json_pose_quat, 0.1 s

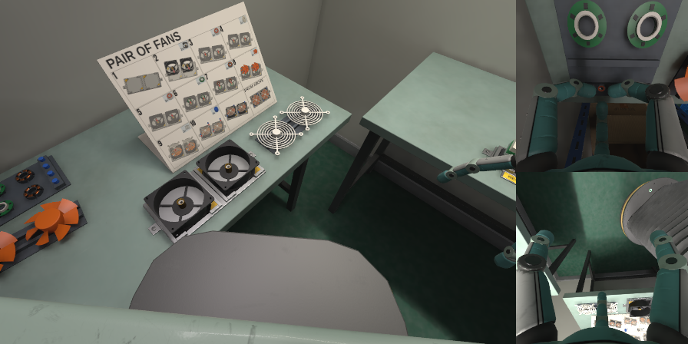R 297 -355 196, 0 0 -100, -24 97 0, 142, tips 0 -82 147, 71 41 147, -71 41 147. L 278 737 30, 0 0 -100, -16 -99 0, 21, tips 0 18 133, 16 -9 132, -17 -9 132. Base. Camera 95 7 543, 57 5 -82, 8 -100 0
{"right": {"position": [0.297, -0.355, 0.196], "rotation": [0.001, -0.119, 0.993, -0.001], "gripper": 0.142, "thumb": [0.000, -0.082, 0.147], "index": [0.071, 0.041, 0.147], "middle": [-0.071, 0.041, 0.147]}, "left": {"position": [0.278, 0.737, 0.030], "rotation": [0.001, 0.997, -0.080, 0.000], "gripper": 0.021, "thumb": [0.000, 0.018, 0.133], "index": [0.016, -0.009, 0.132], "middle": [-0.017, -0.009, 0.132]}, "base": [0.000, 0.000, 0.000]}

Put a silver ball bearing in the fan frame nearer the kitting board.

{"right": {"position": [0.297, -0.354, 0.196]}, "left": {"position": [0.278, 0.737, 0.014], "index": [0.016, -0.008, 0.132], "middle": [-0.016, -0.009, 0.133]}}
